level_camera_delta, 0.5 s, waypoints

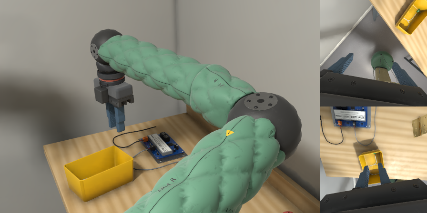R -139 525 1042, 0 100 0, 63 0 -78, 26. L -450 398 950, 0 100 0, 84 0 -54, 110. Camera 689, -2 42 91, 100 5 0

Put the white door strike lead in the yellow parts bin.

done
